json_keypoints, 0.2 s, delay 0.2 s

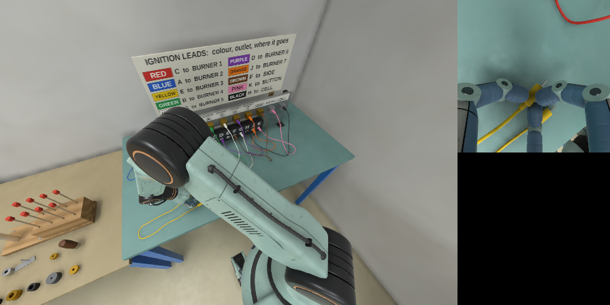R 382 216 847, 15 -50 -85, -72 -64 25, 11, tips 0 -15 131, 9 6 129, -11 8 130. Base. Camera 40 181 1547, 57 -24 -78, -38 -92 0
{"arm": {"points": [363.7, 275.3, 949.7, 392.9, 225.5, 843.5, 370.8, 205.7, 851.0], "thumb": [0.0, -15.2, 131.1], "index": [9.3, 5.6, 129.3], "middle": [-11.3, 8.1, 130.3]}, "base": [0.0, 0.0, 0.000]}

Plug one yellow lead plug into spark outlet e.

{"arm": {"points": [363.8, 275.5, 971.4, 389.0, 221.8, 866.7, 374.5, 208.9, 871.7], "thumb": [0.0, -11.6, 129.7], "index": [7.7, 4.6, 129.2], "middle": [-9.0, 3.0, 128.5]}, "base": [0.1, 0.0, 0.000]}
